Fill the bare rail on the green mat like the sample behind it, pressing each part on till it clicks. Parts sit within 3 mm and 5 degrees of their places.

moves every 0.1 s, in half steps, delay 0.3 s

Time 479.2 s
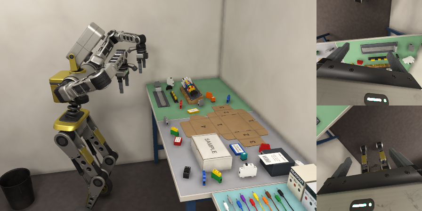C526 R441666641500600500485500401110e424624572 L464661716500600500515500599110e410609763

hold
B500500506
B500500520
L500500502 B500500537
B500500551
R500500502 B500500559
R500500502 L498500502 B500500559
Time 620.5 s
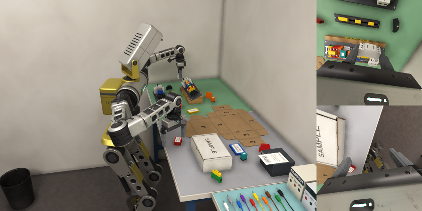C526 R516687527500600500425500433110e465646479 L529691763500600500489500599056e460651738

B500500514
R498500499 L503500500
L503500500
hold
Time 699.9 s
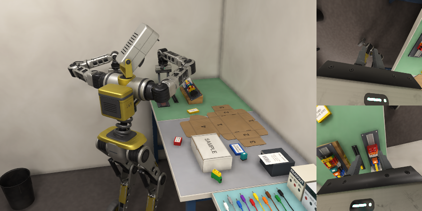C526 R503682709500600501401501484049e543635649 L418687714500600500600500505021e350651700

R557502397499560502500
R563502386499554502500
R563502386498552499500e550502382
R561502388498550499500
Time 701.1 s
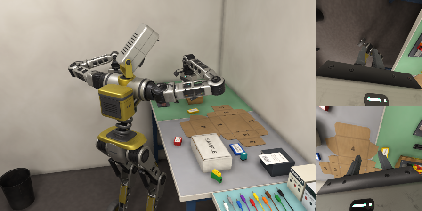C526 R544678639500600501454500589049e570644571 L418687714500600500600500505021e350651700

R538502435498528499500
R533502448498526499500
R532500445498526499500e467512455
R541500425498534499500e450502438
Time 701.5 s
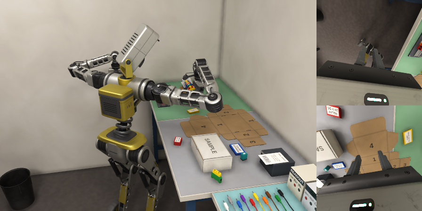C526 R557678618500600500485500599049e562653551 L418687714500600500600500505021e350651700

R556500401500544500500e429494424
R562500388500550500500e420482425
R563500386498550499500e417462439
R562500388498550499500e422440451
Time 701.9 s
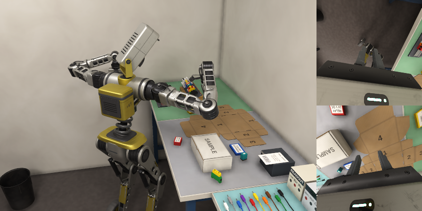C526 R564678606500600500505500600049e555655542 L418687714500600500600500505021e350650700

R562500388498550499500e429426467
R562500388501552498500e444424485
R564500389501552498500e466450494
R560500394499554497500e491480501
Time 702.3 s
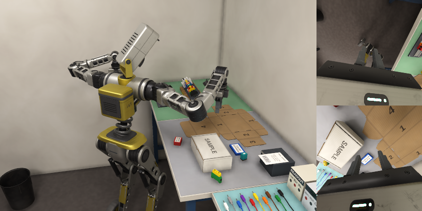C526 R578678582499600500543501590049e537647528 L418688714500600500600500505021e350651700

R558504402498558499500e505494504
R553520408500550500500e513504505
R548544417500534500500
R532580444500518500500
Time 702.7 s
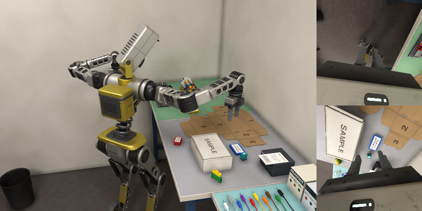C526 R594677555500600500578500562049e530635526 L418687714500600500600500505021e350651700

R519610471
R509610493
R502590501e503528497
R499552502
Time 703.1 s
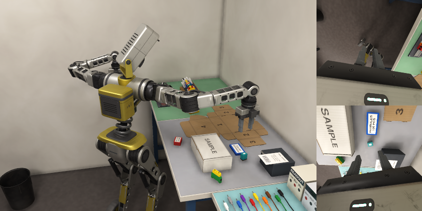C526 R603690539499600500590501543049e533639526 L418687714500600500600500505021e350651700

R500518500
hold
R501500503
R501502503
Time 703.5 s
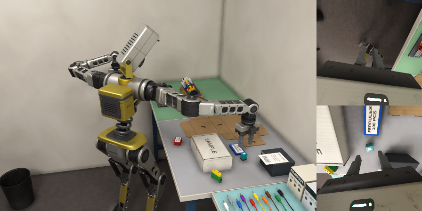C526 R604706539499600500590500543049e533643526 L418687714500600500600500505021e350651700

R502518501
R500542500501498498500
R502558501
R502562501
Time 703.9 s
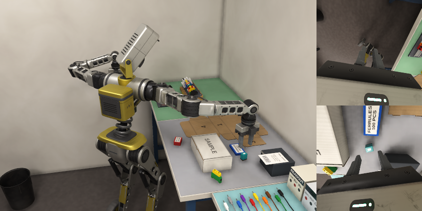C526 R604706539500600500590500543049e533643526 L418687714500600500600500505021e350651700

R502554501
R500542500e506514502
R500524500e500512500
R500508500
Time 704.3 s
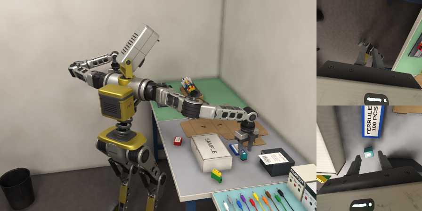C526 R604719539500600500590500544049e535646527 L418687714500600500600500505021e350651700

hold
R500500500500498500460
R500500500500498500460
R500500500500500500468
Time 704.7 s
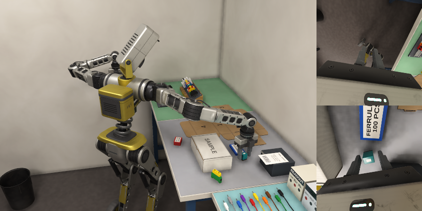C526 R604724539500600500590499544049e536648527 L418687714500600500600500505021e350651700

hold
hold
hold
R498458499
R498414499
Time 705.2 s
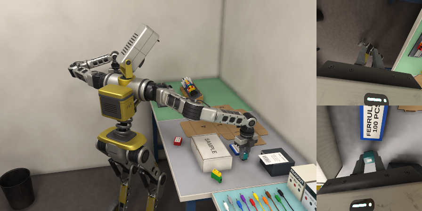C526 R604724539501600500590499544026e536648527 L418687714500600500600500505021e350651700

R498388499e485476495
R500382500
R500396500
R500418500
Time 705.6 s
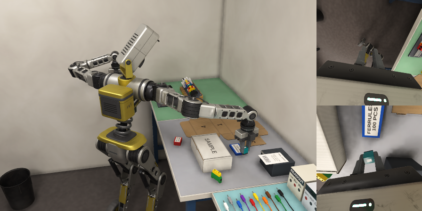C526 R604708539501600500590499544026e533643526 L418687714500600500600500505021e350651700

R500454500
hold
hold
hold
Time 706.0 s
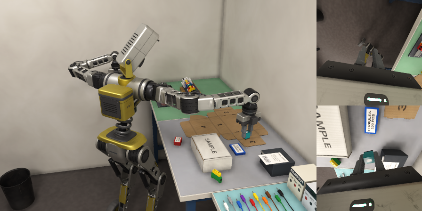C526 R604690539501600500590499544026e533638526 L418688714500600500600500505021e350651700

hold
B500500507
B500500519
R499500502 B500500532
R501500503 L498500499 B500500544
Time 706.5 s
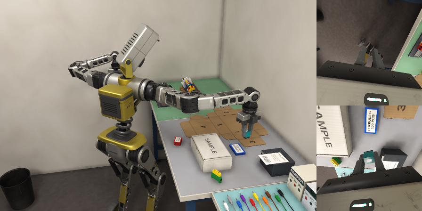C526 R604690539500600500590499545026e532638526 L418687714500600500600500505021e350651700

R501500503 B500500554
L498500499 B500500562
B500500568
R499498502 B500500572
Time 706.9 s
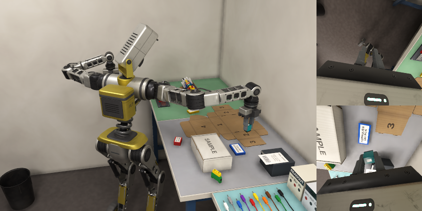C526 R612690562500600500583499556026e543638539 L404687709500600500598500518021e338651686

B500500573
R500500500 B500500572
B500500569
B500500563
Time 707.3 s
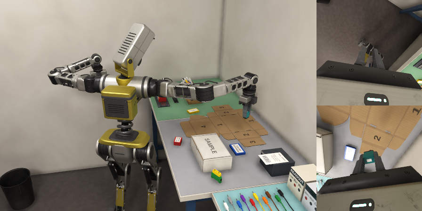C526 R618690595500600500571500571026e553638556 L386687699500600500593500537021e327651667

B500500554
B500500543
B500500532
R500500497 L501500502 B500500520
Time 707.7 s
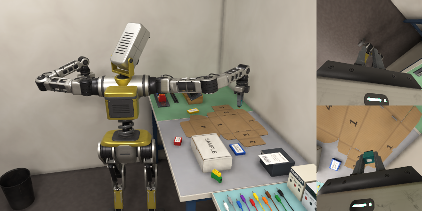C526 R616690634500600500553500585026e563638585 L367687684500600500583500556021e316651636

B501500508
R500500497 B510500503
B524500506
B539500512
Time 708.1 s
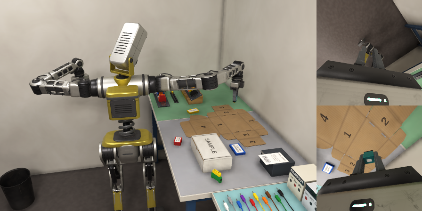C526 R614690645500600500547500588026e564638593 L362687679500600500579500562021e314651628

B550501515
B554501516
B552501516
B545500514
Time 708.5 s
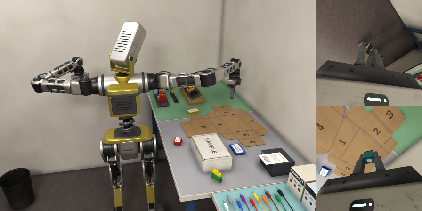C526 R612690665500600501544499590026e563638612 L358687691500600500577500564021e312651639

B533500510
B517500505
B504500499
B498500490
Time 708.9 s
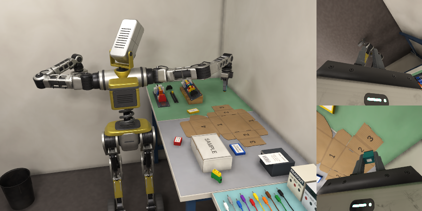C526 R607690693500600500540500591026e560638637 L353688708500600500574500567021e309651653

B498500480
R500500500 L501500502 B500500469
R502500499 B501500459
L501500502 B501500451
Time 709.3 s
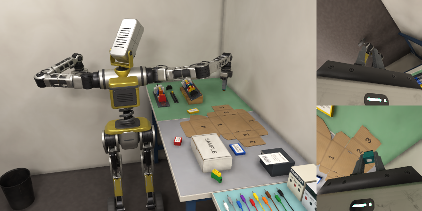C526 R608690690500600500542499591026e560638637 L354687710500600500575500566021e309651656

R500500497 L501500502 B500500443
B500500436
B500500430
R500500500 B500500427
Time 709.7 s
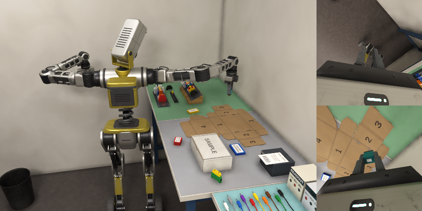C526 R612690667500600500554499584026e558638622 L363687722500600500583500555021e311651672

B500500424
L500500500 B500501423
B500501423
B500500425
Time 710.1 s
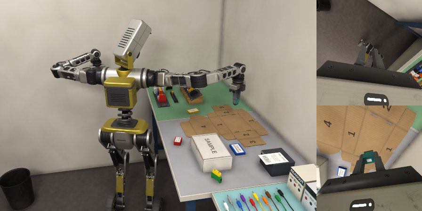C526 R613690629500600501571499570026e551638598 L382687736500600500593500536021e320651698

B500499428
B500500432
B500500438
B500500446
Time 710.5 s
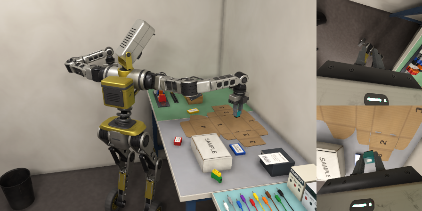C526 R604690588501600500586499552026e536638573 L405688748500600500599500513021e336651725

B500500454
B500500463
R500500502 L498500500 B500500473
R502500502 B500500483
